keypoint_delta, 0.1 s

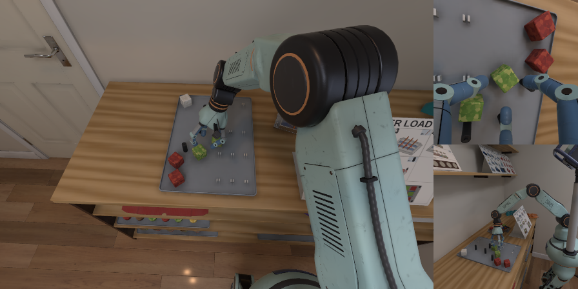R -44 599 423, -31 93 -18, -87 -20 46, 54, tips 0 -35 146, 30 18 147, -30 18 147. Base. Camera 698, 0 83 56, 100 0 0

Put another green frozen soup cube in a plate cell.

R471512495510498493498498490t500499500i500500500m500500500 B500500500
